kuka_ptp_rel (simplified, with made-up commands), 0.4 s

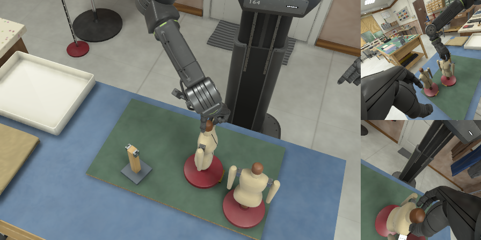R joints 102 25 -121 73 132 -80 -119, 529 -137 291, 20 -9 -98, -88 43 -22, 36, tips 12 15 105, 20 64 106, 5 63 105, -9 34 55, -18 33 50. L joints 134 71 -122 122 116 -52 15, 433 189 464, -18 -26 -95, -82 57 0, 24, tips 12 -14 104, 13 -64 106, 5 -37 62, -8 -34 56, -18 -33 50. Torso joints 873. Base. Camera 1134 -91 1149, -57 -12 -81, -20 98 0

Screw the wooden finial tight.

R: PTP_REL {A1 4.51, A2 -4.82, A3 -9.81, A4 -1.38, A5 6.99, A6 1.20, A7 -10.61}
R: GRIP(35.5)
L: PTP_REL {A1 -0.06, A2 -0.08, A3 -0.02, A4 -0.04, A5 -0.02, A6 0.07, A7 0.01}
L: GRIP(24.5)
